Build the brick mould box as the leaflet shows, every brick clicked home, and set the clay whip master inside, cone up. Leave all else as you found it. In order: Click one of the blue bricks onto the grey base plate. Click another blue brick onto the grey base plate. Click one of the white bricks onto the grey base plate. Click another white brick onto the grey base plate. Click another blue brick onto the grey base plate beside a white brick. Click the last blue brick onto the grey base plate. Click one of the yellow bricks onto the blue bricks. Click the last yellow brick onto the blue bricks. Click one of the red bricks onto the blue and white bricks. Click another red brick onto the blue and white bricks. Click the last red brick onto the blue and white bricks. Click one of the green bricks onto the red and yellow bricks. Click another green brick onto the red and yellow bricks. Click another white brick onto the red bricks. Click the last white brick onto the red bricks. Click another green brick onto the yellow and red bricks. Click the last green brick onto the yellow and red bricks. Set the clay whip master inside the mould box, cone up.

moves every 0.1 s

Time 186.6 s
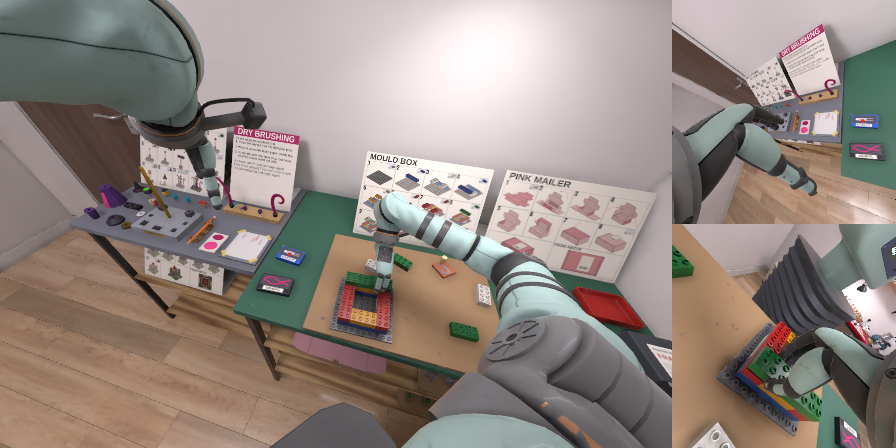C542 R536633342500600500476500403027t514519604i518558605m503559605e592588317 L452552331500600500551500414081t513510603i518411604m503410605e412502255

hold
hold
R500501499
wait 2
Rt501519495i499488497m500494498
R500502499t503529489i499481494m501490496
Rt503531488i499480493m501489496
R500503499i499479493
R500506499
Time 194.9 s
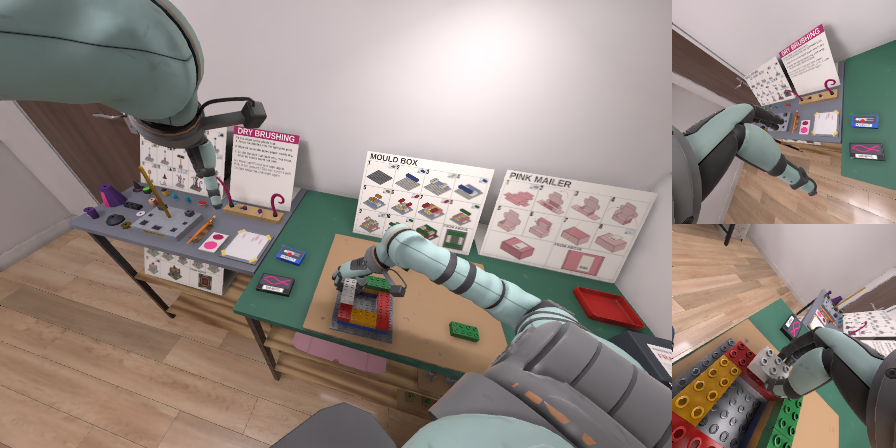C542 R514630334500600500402500520027t513518604i518558605m503558605e599600298 L452552331500600500551500414081t513510603i518411604m503410605e413502255

R500505500
R500503499
R500502499
R499501498
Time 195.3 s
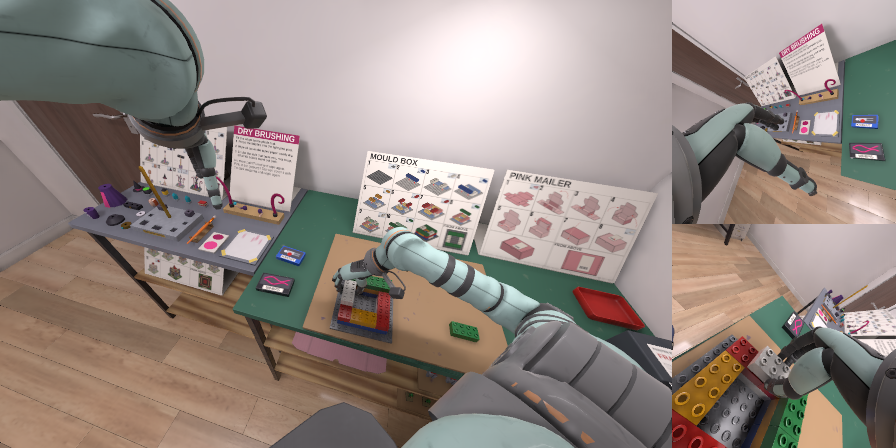C542 R514633335500600499402500520027t513518604i518558605m503558605e599602297 L452552331500600500551500414081t513510603i518411604m503410605e413502255

R500501498
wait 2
Rt500514497i499491498m500495499
R499501499t501524493i499485495m500491497
R499502499t502531489i499480493m501489496
R500503499t503532488
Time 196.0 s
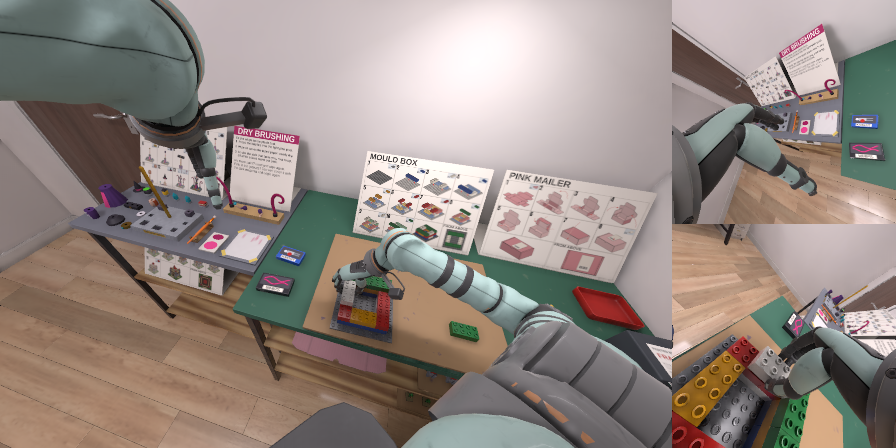C542 R513633335500600500402500521026t513519604i517557605m504557605e599602298 L452552331500600500551500414081t513510603i518411604m503410605e412502256

R500505499i500480492m501489496
R500508499i500480493
R500510499e496509494
R500512498
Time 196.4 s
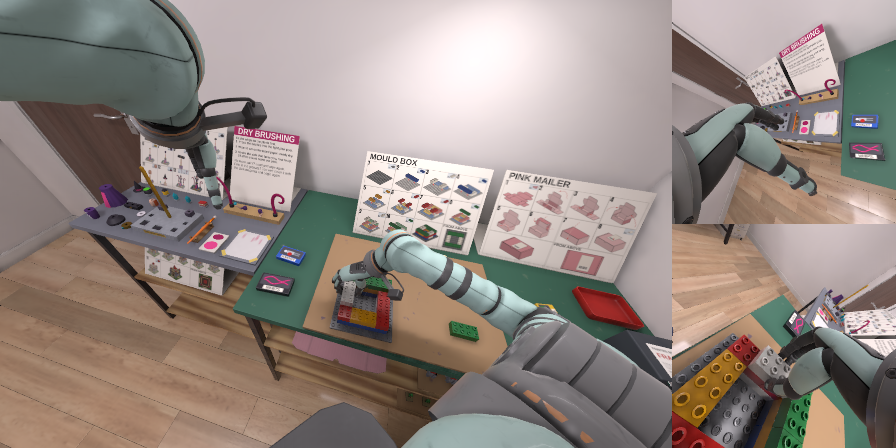C542 R513634335500600500402500521025t513519604i519556605m504557604e598603297 L452552331500600500551500414081t513510603i518411604m503410605e413502256

R500511498
R500511499500499499500
R500510499
hold
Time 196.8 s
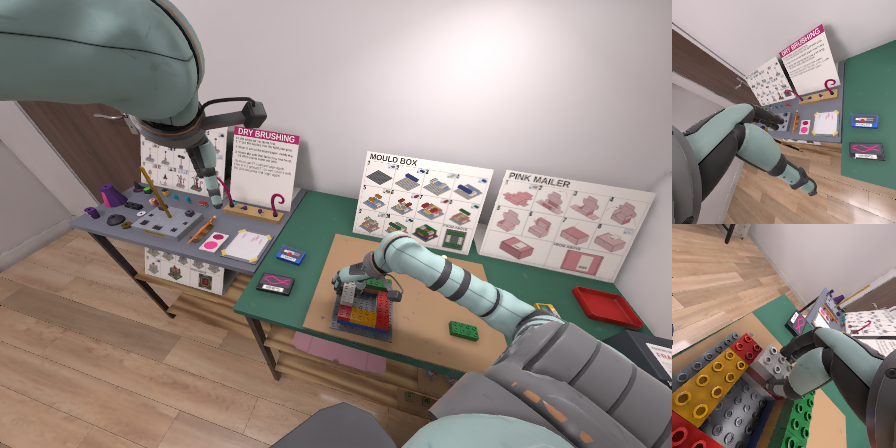C542 R513636336500600500402500520025t513518604i519556605m504557604e598604297 L452552331500600500551500414081t513510603i518411604m503410605e413502256

hold
hold
R500504499t501517496i499490498m500495499
R499501499t499500500i500499500m500499500
R499500499t500499500i500501500m500501500
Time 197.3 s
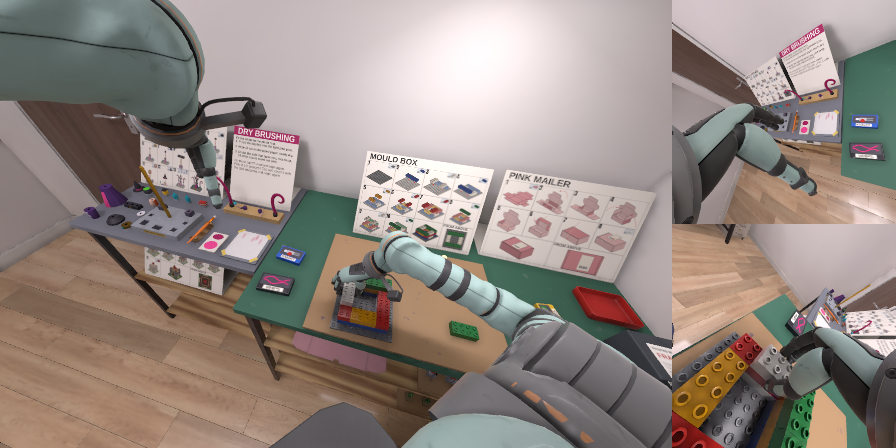C542 R513635335500600500402500520027t513517605i519557605m504557605e598604297 L452552331500600500551500414081t513510603i518411604m503410605e413502256

R500498499t500499500i500502500m500502500
R500492498t500499500i500502500m500503500
R500486498t500498500i500503500m500503500
R500483498t500493499i500508500m500508500
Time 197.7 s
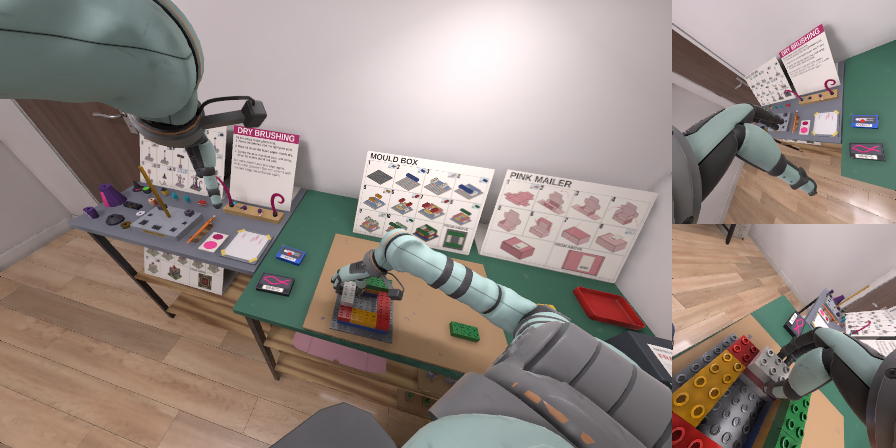C542 R513633335501600500402500520032t513515605i519559605m504560605e599602297 L452552331500600500551500414081t513510603i518411604m503410605e413502255

R501482498t500495499i499507500
R513483500500501500500t500497500m499505501
R527486501500502500500t500501500i499502500e519487486
R541492502500503500500m499501500e525488473
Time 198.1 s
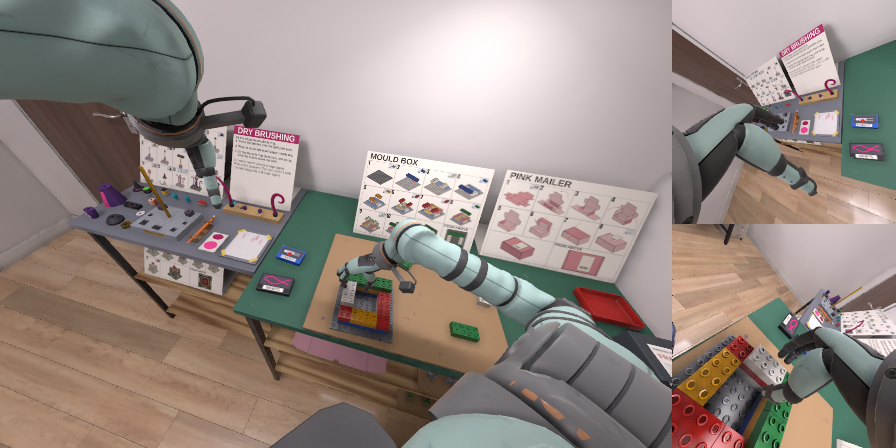C542 R519626335500600500402500521043t513510604i518566605m504567605e604596296 L452552331500600500551500414081t513510603i518411604m503410605e413502255

R552497503500503500500e528486464
R559499503500503500500i500501500e526487460
R562499503500504500500e521488459
R563500504500504499500e516490462
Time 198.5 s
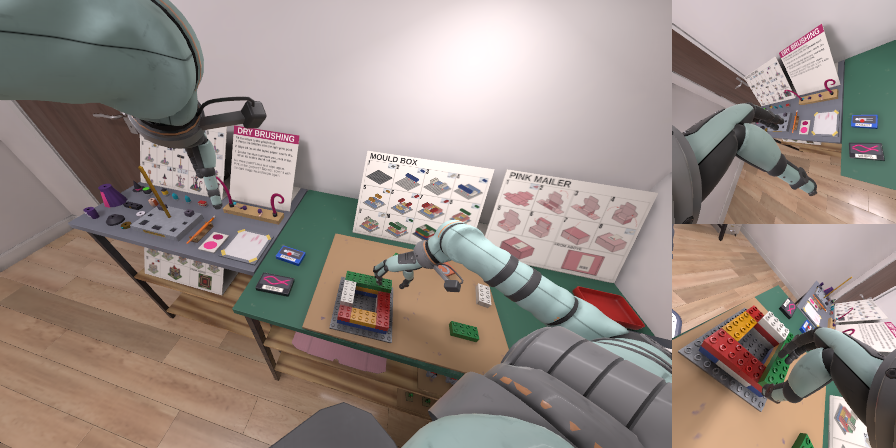C542 R544626337499600500404499526043t513512604i518567605m503567605e615591279 L452552331500600500551500414081t513510603i518411604m503410605e412502255

R563500504500504499500e511491467
R563503504500504499500e508494471
R563506503500504499500e505495477
R564508503500504499500e503497482
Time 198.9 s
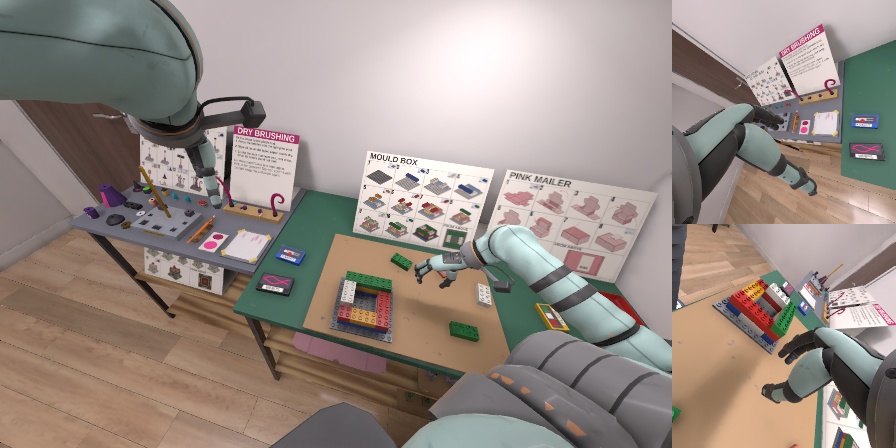C542 R572627339499600500405499532043t513512604i518567605m503567605e618588265 L452552331500600500551500414081t513510603i518411604m503410605e412502255

R564508504500504499500e502497488
R563508504500504499500e501498495
R561508503500504499500
R555508502500503499500
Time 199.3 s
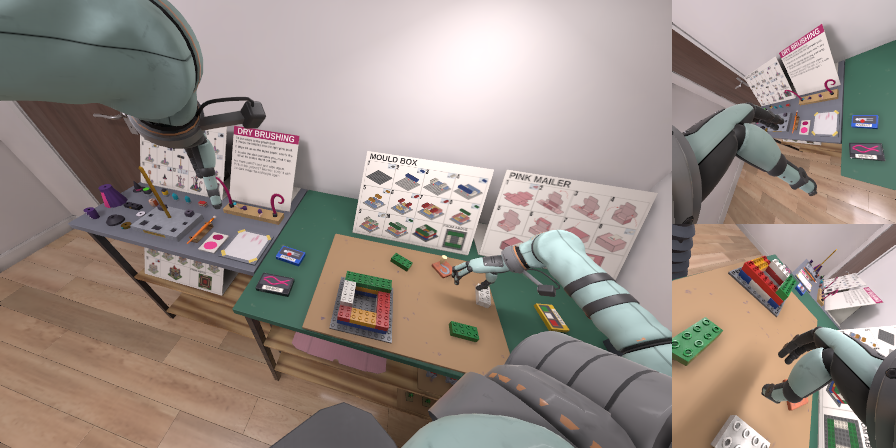C542 R599631340499600500407499537043t513512604i518567605m503567605e619587262 L451552331500600500551500414081t513510603i518411604m503410605e412502255

R546507502500503498500
R532508501
R520507500500501499500
R509504500
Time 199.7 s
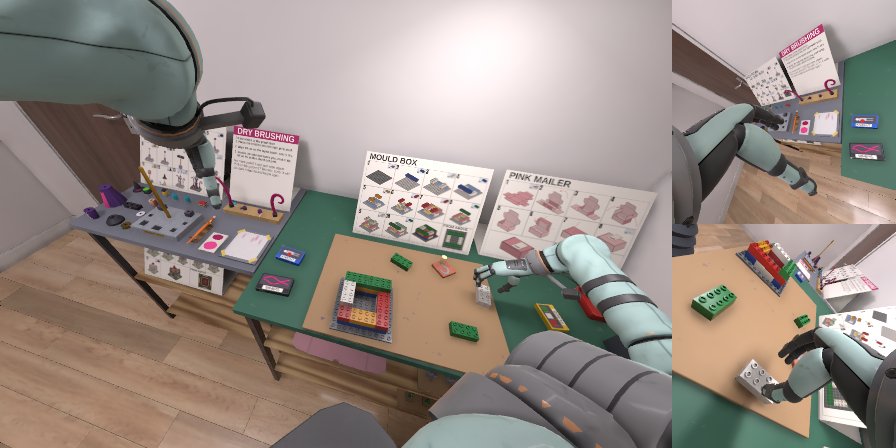C542 R614635341499600500408499540043t513512604i518567605m503567605e619587265 L451552331500600500551500414081t513510603i518411604m503410605e412502255

hold
hold
hold
hold
